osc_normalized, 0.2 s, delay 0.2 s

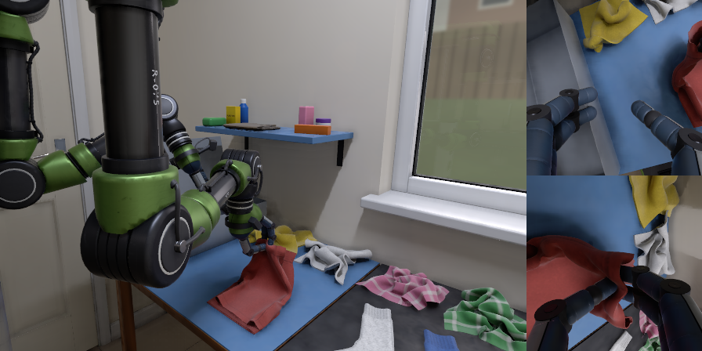R 464 -88 112, 64 0 -77, 77 -5 64, 0, tips 0 -5 140, 12 7 144, -12 7 144. L 429 92 225, 50 0 -86, -43 -87 -25, 36, tips 0 27 145, 12 -26 147, -12 -26 147. Base. Camera -126 -588 467, 74 64 -22, 65 -76 1

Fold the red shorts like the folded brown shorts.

[-0.119, -0.004, -0.009, 0.006, -0.061, 0.001, 1.00, 0.000, 0.000, 0.000, 0.000, 0.000, 0.000, 0.000, 0.000, 0.000, 0.000, 0.000, 0.000, 0.000, 0.000, 0.000, 0.43, 0.000, 0.000, 0.000, 0.000, 0.000, 0.000, 0.000, 0.000, 0.000, 0.000, 0.000, 0.000]
